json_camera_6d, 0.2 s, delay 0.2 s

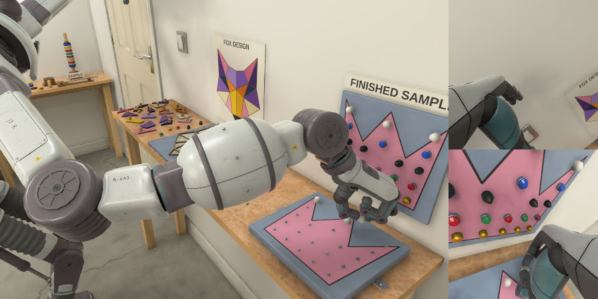R 297 154 684, 5 84 54, 97 10 -24, 1, tips 24 43 133, 27 72 136, 9 56 79. L -284 -560 1114, 33 73 59, -82 53 -20, 119, tips 22 14 152, 30 -130 154, 6 -130 154. Base. Camera 1346, -3 -89 -46
{"right": {"position": [0.297, 0.154, 0.684], "rotation": [0.256, -0.535, 0.805, 0.966, 0.102, -0.239], "gripper": 0.001, "thumb": [0.024, 0.043, 0.133], "index": [0.027, 0.072, 0.136], "middle": [0.009, 0.056, 0.079]}, "left": {"position": [-0.284, -0.560, 1.114], "rotation": [0.460, 0.422, -0.781, -0.823, 0.533, -0.197], "gripper": 0.119, "thumb": [0.022, 0.014, 0.152], "index": [0.030, -0.130, 0.154], "middle": [0.006, -0.130, 0.154]}, "base": [0.000, 0.000, 0.000]}

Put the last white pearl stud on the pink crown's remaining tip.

{"right": {"position": [0.331, 0.183, 0.650], "rotation": [0.213, -0.538, 0.815, 0.976, 0.074, -0.206], "gripper": 0.000, "thumb": [0.026, 0.054, 0.128], "index": [0.029, 0.061, 0.130], "middle": [0.009, 0.056, 0.079]}, "left": {"position": [-0.284, -0.560, 1.114], "rotation": [0.460, 0.422, -0.781, -0.823, 0.532, -0.198], "gripper": 0.119, "thumb": [0.022, 0.014, 0.152], "index": [0.030, -0.130, 0.154], "middle": [0.006, -0.130, 0.154]}, "base": [0.000, 0.000, 0.000]}
